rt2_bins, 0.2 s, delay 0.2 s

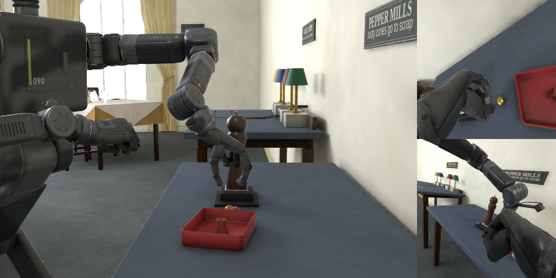R 280 34 164, -9 65 -75, 57 65 50, 0, tips 21 44 80, 17 48 124, 6 43 75, -10 41 66, -22 39 60. L 504 153 89, 0 1 -100, -78 -62 0, 36, tips 15 -22 124, 24 -73 125, 6 -73 125, -10 -40 66, -21 -39 59. Base. Camera 975 -861 355, -46 88 -14, 89 46 -1

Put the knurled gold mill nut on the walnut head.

0 128 128 128 128 128 128 255 128 128 128 128 128 128 128 128 128 128 128 128 128 128 128 128 128 128 128 128 128 151 128 128 128 128 128 128 128 128 128 128 128 128 128 128 128 128 128 128
